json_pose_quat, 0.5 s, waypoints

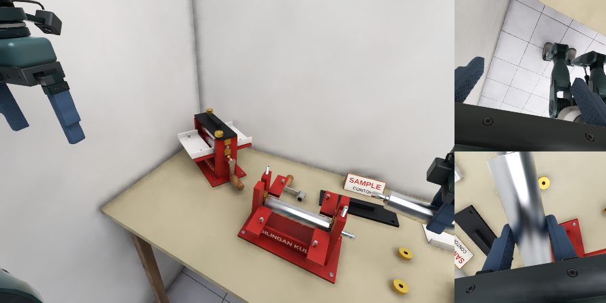R 504 -249 197, 0 -1 -100, -95 31 0, 39. L 300 387 377, 0 0 -100, 0 -100 0, 110. Base. Head 19 33. Camera 114 29 527, 79 28 -55, 33 -94 0
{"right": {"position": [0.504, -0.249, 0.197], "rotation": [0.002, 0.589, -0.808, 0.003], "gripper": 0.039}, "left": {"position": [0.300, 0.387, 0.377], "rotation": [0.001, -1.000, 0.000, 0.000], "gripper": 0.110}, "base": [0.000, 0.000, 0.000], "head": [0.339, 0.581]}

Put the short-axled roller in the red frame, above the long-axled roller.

{"right": {"position": [0.529, -0.059, 0.218], "rotation": [0.000, 0.631, -0.776, 0.002], "gripper": 0.000}, "left": {"position": [0.299, 0.387, 0.377], "rotation": [0.000, -1.000, 0.000, 0.000]}}
